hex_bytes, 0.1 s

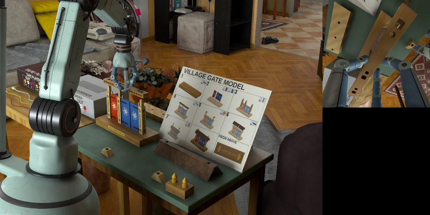R -149 610 1693, 0 100 0, -75 0 -67, 28, tips 0 -28 147, 16 11 145, -15 11 144. Base. Camera 812, 0 38 92, 100 1 0

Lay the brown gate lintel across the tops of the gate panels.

80280580980D7FC7F1E8D800800800800800800800800800800800800
